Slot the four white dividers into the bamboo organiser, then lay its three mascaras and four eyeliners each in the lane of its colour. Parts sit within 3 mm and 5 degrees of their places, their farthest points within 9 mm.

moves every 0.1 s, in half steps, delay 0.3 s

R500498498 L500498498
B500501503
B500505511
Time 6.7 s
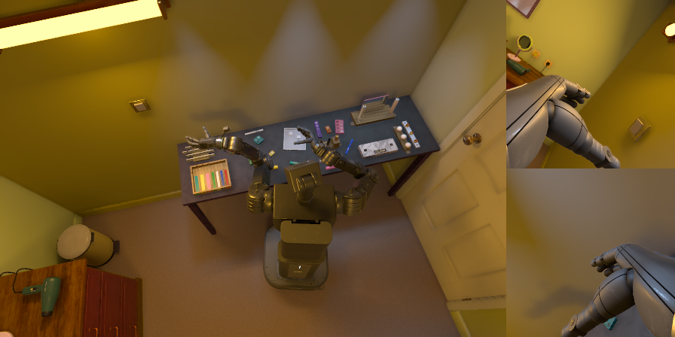C562 R531819466403505524524504597081t513490603i518589604m503590605r489590602l476588586e624865423 L409787456432507573573515566081t513510603i518411604m503410605r489410602l476412586e486857447

B501511523
B501517535
L490504498 B502522545
B502526554
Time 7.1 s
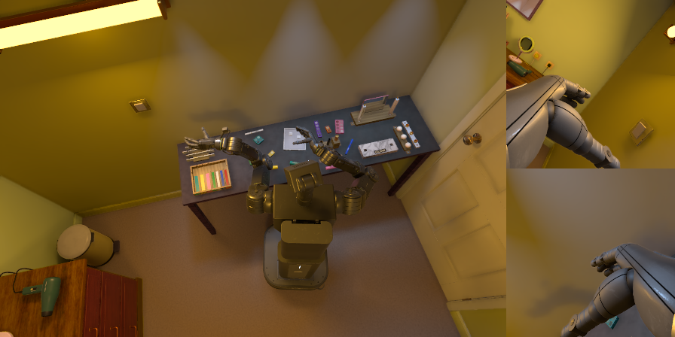C562 R529819467403505522522505597081t513490603i518589604m503590605r489590602l476588586e622865425 L406787453430506572572516568081t513510603i518411604m503410605r489410602l476412586e484857447

B501530562
B501533569
B501535574
B501537578
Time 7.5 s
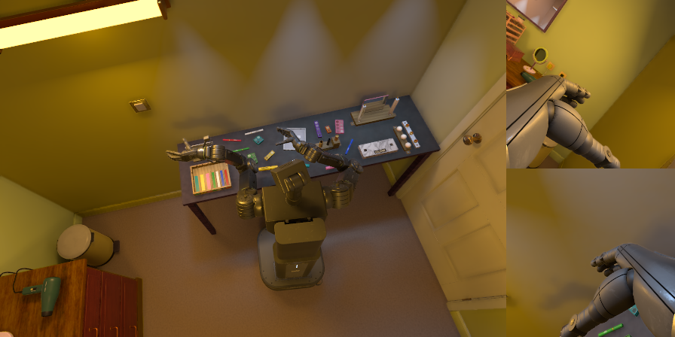C562 R503819466400505508508505600081t513490603i518589604m503590605r489590602l476588586e604865437 L383787436421507561561516578081t513510603i518411604m503410605r489410602l476412586e464857441

B501538579
B501537578
B501536576
B501534572
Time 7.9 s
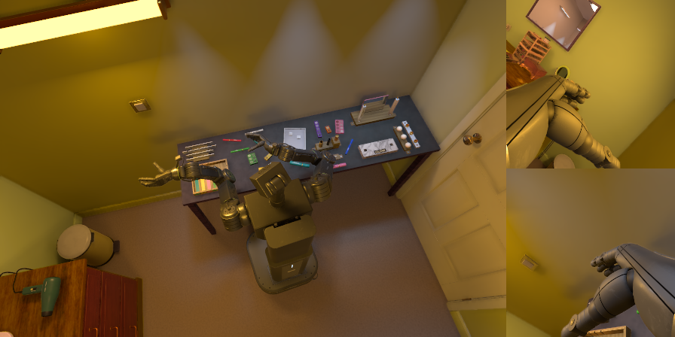C562 R459819456402505482483505598081t513490603i518589604m503590605r489590602l476588586e561865454 L351787396408507539540516591081t513510603i518411604m503410605r489410602l476412586e425857420

B501532566
B501528559
B501524551
B501520542
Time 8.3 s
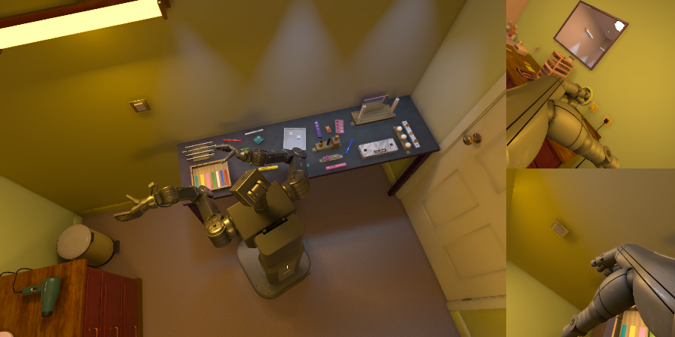C562 R424819438408505462462504592081t513490603i518589604m503590605r489590602l476588586e525865459 L332787357402507518519515597081t513510603i518411604m503410605r489410602l476412586e399857396

B501515531
B501509519
hold
R506500502
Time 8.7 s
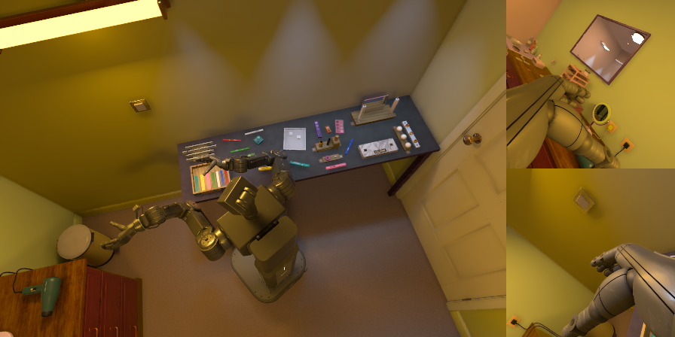C562 R407819426413505451451504587081t513490603i518589604m503590605r489590602l476588586e506865459 L326787333400507506507515599081t513510603i518411604m503410605r489410602l476412586e389857382

hold
hold
hold
hold
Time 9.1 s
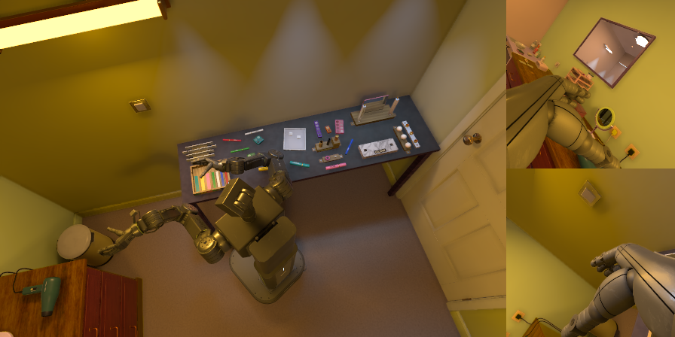C562 R405819424414505449449504586081t513490603i518589604m503590605r489590602l476588586e501865458 L326787330400507504505516599081t513510603i518411604m503410605r489410602l476412586e386857378

Rr500499500
Ri501500500m501500500r500483501l501493503
Ri502500500r501456489l503469505
Rm502500500r502446464l506449489
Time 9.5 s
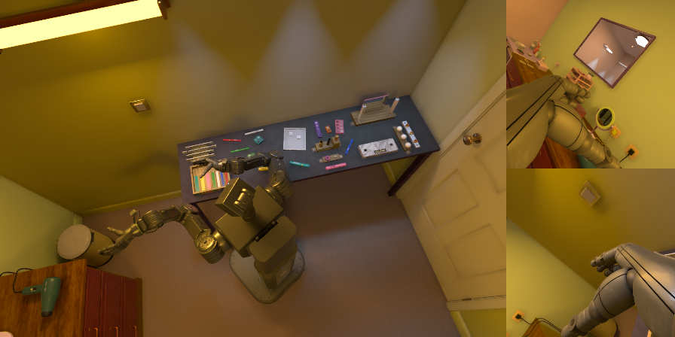C562 R405819423414505449449504586081t513490603i518589604m503590605r489590602l476588586e501865458 L325787329400507504505515599081t513510603i518411604m503410605r489410602l476412586e386857378

Rr502463455l505453465
Rr501486465l504475460
Rl501495474
Rr500500496
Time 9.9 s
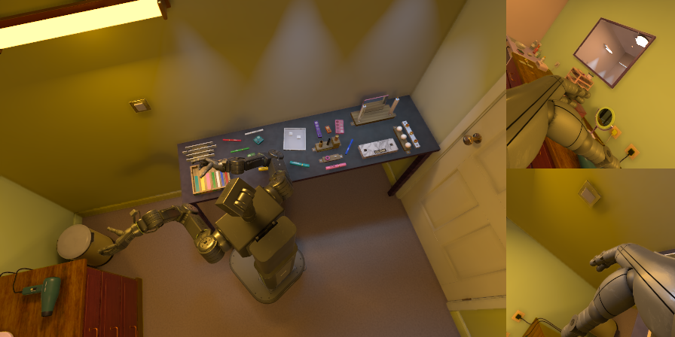C562 R405819423414505449449504586081t513490603i520589604m505590605r491539582l479546586e501865458 L325787329400507504505515599081t513510603i518411604m503410605r489410602l476412586e386857378

R502500500t500502501i500495501m500497500r500500498l500501497
R500504506502500498500t500508501i500489501m500492500
R498512516504502494500t500511501i500486501m500488500
R491530538508504486500t500512501i500488500m500488500
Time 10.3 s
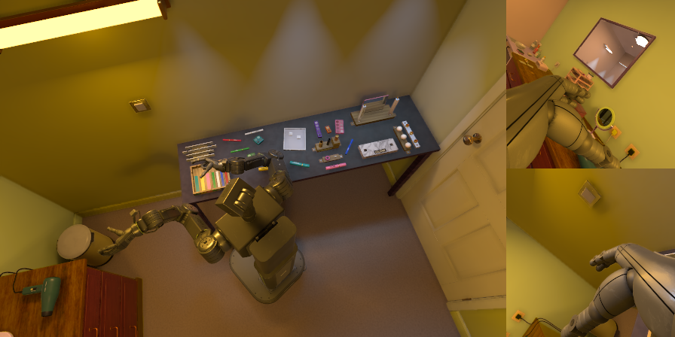C562 R405819424414505449449504586081t513490603i520588605m505589605r491534557l482533551e501865458 L325787329400507504505515599081t513510603i518411604m503410605r489410602l476412586e386857378

R485548564514508476500t500512500i500489500m500488500
R481566586519512466500t500512500i500489500m500488500
R478576600523514458500t500512500i500489500m500488500
R476582606525514454500t500512500i500488500m500488500e520454526
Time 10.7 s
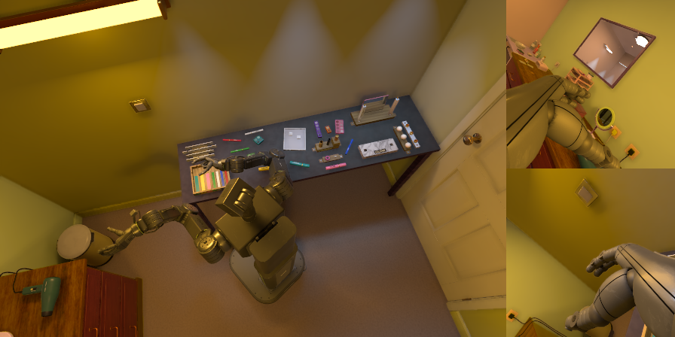C562 R403823429414513451451504587058t513503605i520572605m505575605r491534556l482533550e504863459 L325787329400507504505515599081t513510603i518411604m503410605r489410602l476412586e386857378

R474582608525514452500t500511500i500487500m500488500
R474584610523514452500t500510500i500494500m500488500
R474584610523516452500t500509500i500495500m500495500
R474584610521516450500t500504500m500495500
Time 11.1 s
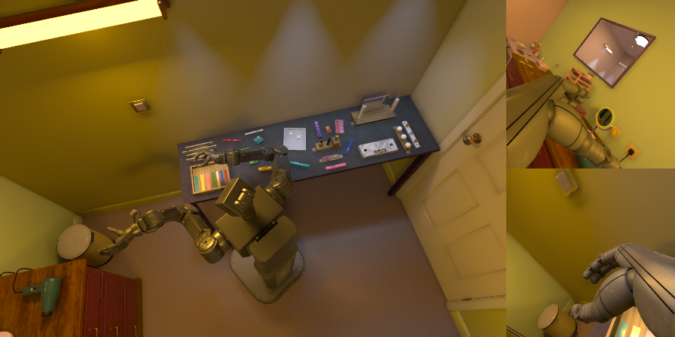C562 R400835444416535459458503590033t513515605i520560606m505562605r491534556l482533550e507859462 L325787329400507504505515599081t513510603i518411604m503410605r489410602l476412586e386857378

R472584608521516450500t500504500m500498500
R470584608519516450500t500507498i500495499m500494499r500500499
R470584608519516450500t500502500i500499500m500499500e438474505
R470584608517516448500
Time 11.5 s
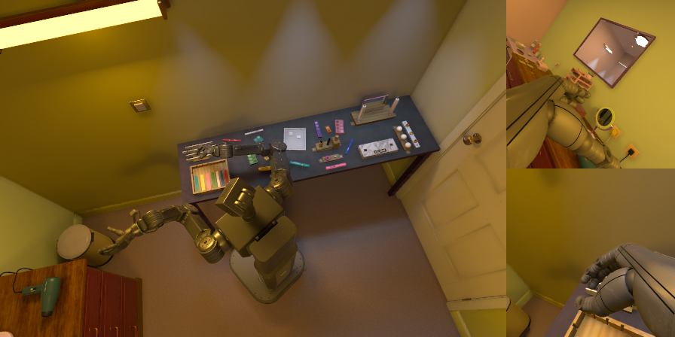C562 R395850462426561472466502594017t513524605i520553606m505554606r491534556l482533550e505853465 L325787329400507504505515599081t513510603i518411604m503410605r489410602l476412586e386857378

R470584606517514448500
R470584602515514452500i500501500
R475580592513512458500
R481562568510510470500
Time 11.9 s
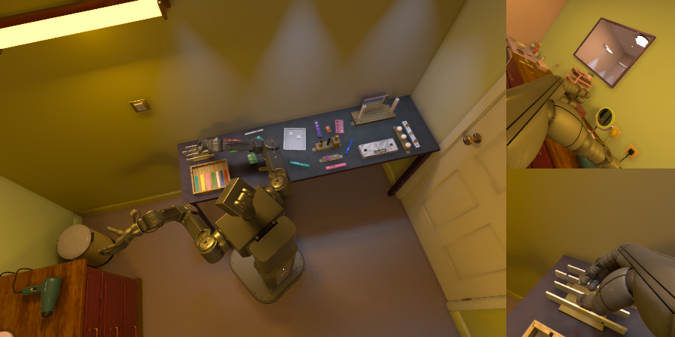C562 R390867483448584485475501597012t513527605i520552606m505552605r491534555l482533550e493849466 L325787329400507504505515599081t513510603i518411604m503410605r489410602l476412586e386857378

R487540542506506480500
R494522520504504490500
hold
hold
